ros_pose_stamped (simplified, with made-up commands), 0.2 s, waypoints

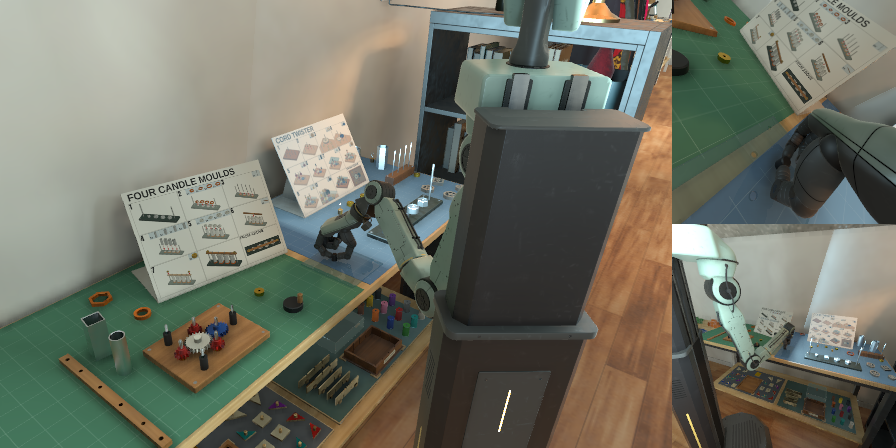R 482 285 9, 0 0 -100, 33 94 0, 4, tips 22 38 128, 24 70 130, 8 52 85, -13 49 75. Base. Camera -801 357 821, 88 -5 -47, -4 -100 3
pose: {position: {x: 0.4818, y: 0.2853, z: 0.0092}, orientation: {x: 0.167, y: 0.986, z: -0.002, w: 0.000}}
gripper: {position: 0.0036}
thumb: {thumb_x: 0.0224, thumb_y: 0.0381, thumb_z: 0.1277}
index: {index_x: 0.0244, index_y: 0.0698, index_z: 0.1296}
middle: {middle_x: 0.0082, middle_y: 0.0519, middle_z: 0.0852}
ring: {ring_x: -0.0134, ring_y: 0.0487, ring_z: 0.0750}
base: {forward: 0.0000, left: 0.0000, turn_left: 0.000}

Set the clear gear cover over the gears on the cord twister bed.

pose: {position: {x: 0.4808, y: 0.2851, z: 0.0131}, orientation: {x: 0.165, y: 0.986, z: 0.004, w: 0.002}}
gripper: {position: 0.0000}
thumb: {thumb_x: 0.0232, thumb_y: 0.0459, thumb_z: 0.1244}
index: {index_x: 0.0264, index_y: 0.0608, index_z: 0.1257}
middle: {middle_x: 0.0082, middle_y: 0.0519, middle_z: 0.0812}
ring: {ring_x: -0.0134, ring_y: 0.0487, ring_z: 0.0720}
base: {forward: -0.0002, left: 0.0000, turn_left: 0.000}
